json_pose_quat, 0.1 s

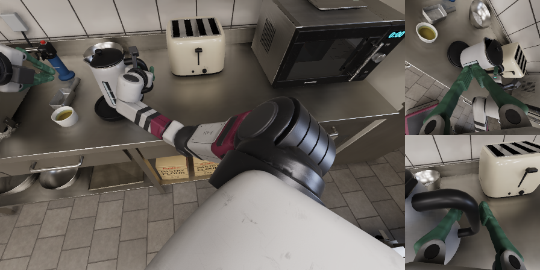R 628 -391 181, 59 -72 -37, -81 -51 -30, 24. L 649 -113 317, 48 -56 -67, 10 -72 68, 0. Camera 97 -58 600, 33 -44 -84, -80 -60 0
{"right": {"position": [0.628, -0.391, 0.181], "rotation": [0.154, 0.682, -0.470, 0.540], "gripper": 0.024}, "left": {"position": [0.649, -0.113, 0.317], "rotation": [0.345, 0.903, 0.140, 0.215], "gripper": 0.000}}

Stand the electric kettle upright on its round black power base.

{"right": {"position": [0.648, -0.364, 0.184], "rotation": [0.134, 0.672, -0.483, 0.545], "gripper": 0.000}, "left": {"position": [0.645, -0.112, 0.319], "rotation": [0.346, 0.902, 0.139, 0.216]}}
